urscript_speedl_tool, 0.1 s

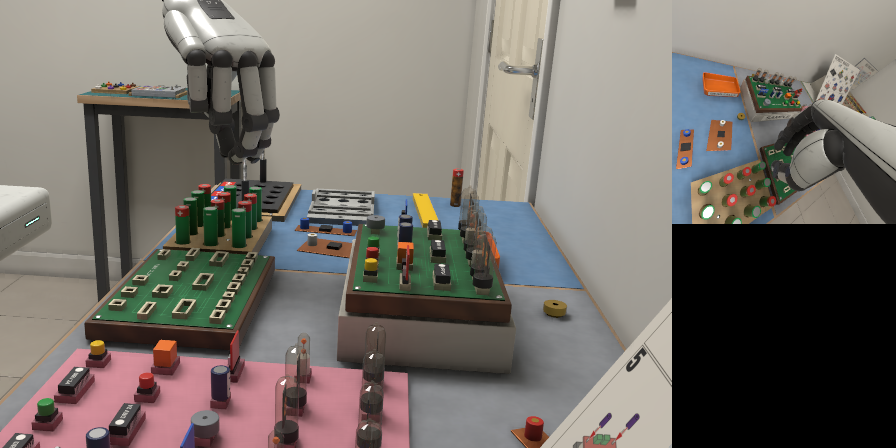R -120 182 879, 0 100 0, 64 0 -77, 19, tips 22 45 175, 33 85 177, 9 86 177, -14 57 92, -30 56 83. Base. Camera 338, 1 31 95, 100 -4 0

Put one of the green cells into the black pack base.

speedl(in_tool([-0.005, 0.006, 0.082, 0.00, 0.00, 0.00]), a=5)
rq_move(212)
set_thumb([-0.006, -0.076, 0.015])
set_index([0.007, 0.046, 0.014])
set_middle([0.000, 0.024, 0.017])
set_ring([-0.002, 0.002, 0.021])
set_little([0.000, 0.000, 0.000])
set_base([0.000, 0.000, 0.00])
